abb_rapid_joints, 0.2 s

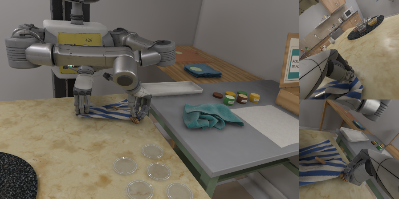R joints 93 28 -72 77 123 -69 -51, 629 94 798, -1 0 -100, -40 92 0, 0, tips 17 42 133, 26 57 136, 6 58 135, -11 59 132. L joints 91 31 -87 131 40 -87 106, 517 -100 782, 15 -5 -99, -94 31 -16, 0, tips 19 -50 133, 25 -57 137, 6 -51 133, -11 -51 131. Torso joints 464. Base. Camera 1307 -284 1245, -76 48 -44, 48 87 13
T_ROB_R: MoveAbsJ [92.8,28.4,-71.6,76.7,123.3,-68.8,-51.3], vmax, fine, tool0;
T_ROB_R: g_MoveTo 0.0;
T_ROB_R: Set_thumb [17.2,42.2,133.3];
T_ROB_R: Set_index [26.1,57.1,136.1];
T_ROB_R: Set_middle [6.2,58.2,135.1];
T_ROB_R: Set_ring [-11.1,58.7,131.6];
T_ROB_L: MoveAbsJ [91.3,31.2,-86.6,130.7,39.9,-87.3,105.7], vmax, fine, tool0;
T_ROB_L: g_MoveTo 0.0;
T_ROB_L: Set_thumb [18.6,-50.4,133.1];
T_ROB_L: Set_index [25.1,-57.2,136.5];
T_ROB_L: Set_middle [5.9,-51.1,132.9];
T_ROB_L: Set_ring [-11.2,-51.1,131.4];
Set_torso [464.1];
Set_base [0.0,0.0,0.0];

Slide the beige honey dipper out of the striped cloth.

T_ROB_R: MoveAbsJ [93.1,28.5,-71.4,76.7,123.4,-69.0,-51.1], vmax, fine, tool0;
T_ROB_R: g_MoveTo 35.3;
T_ROB_R: Set_thumb [14.5,23.5,134.0];
T_ROB_R: Set_index [26.2,75.7,136.6];
T_ROB_R: Set_middle [6.1,77.2,135.8];
T_ROB_R: Set_ring [-11.1,74.7,131.1];
T_ROB_L: MoveAbsJ [93.6,33.3,-83.0,132.3,44.5,-87.9,104.2], vmax, fine, tool0;
T_ROB_L: Set_thumb [19.9,-63.9,126.7];
T_ROB_L: Set_index [21.9,-41.4,130.9];
T_ROB_L: Set_middle [5.7,-50.7,132.2];
T_ROB_L: Set_ring [-11.2,-51.2,131.4];
